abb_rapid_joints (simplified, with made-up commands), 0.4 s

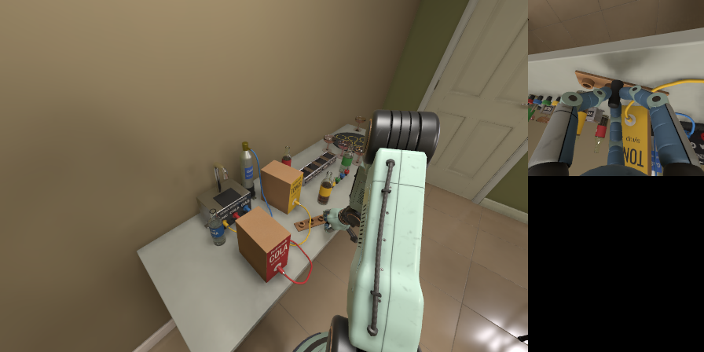R joints 59 41 120 -62 -25 -47, 315 -419 62, 48 -22 -85, 56 82 10, 13, tips 0 -16 146, 12 7 145, -12 7 145. Torso joints 306. Base. Head -38 38. Camera 38 157 771, 62 -49 -62, -62 -79 0
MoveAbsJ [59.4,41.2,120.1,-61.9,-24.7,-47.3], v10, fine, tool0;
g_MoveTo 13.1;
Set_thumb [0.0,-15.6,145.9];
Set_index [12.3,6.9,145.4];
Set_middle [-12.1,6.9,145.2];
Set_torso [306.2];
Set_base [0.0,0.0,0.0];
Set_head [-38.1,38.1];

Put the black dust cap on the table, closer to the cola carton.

MoveAbsJ [55.2,38.2,132.0,-44.4,-29.3,-62.8], v200, fine, tool0;
g_MoveTo 0.1;
Set_thumb [0.0,-7.9,142.5];
Set_index [4.3,1.3,140.5];
Set_middle [-5.2,2.1,141.4];
Set_base [0.1,0.0,0.0];
